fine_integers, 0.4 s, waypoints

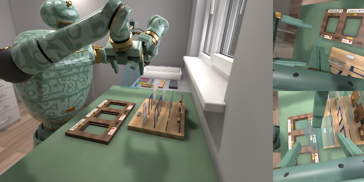R 584 4 256, -22 57 -79, 93 38 1, 87. L 571 53 262, -11 -65 -75, -30 74 -60, 1. Base. Camera 926 -443 377, -53 78 -34, 82 57 2
58366,444,25591,-14259,-21261,-4920,8700,57103,5294,26216,3586,-27341,10001,57,0,0,0

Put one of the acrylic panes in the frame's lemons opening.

57673,3186,24540,-14263,-21259,-4930,8701,57103,5297,26230,3589,-27340,10008,0,11,14,-4
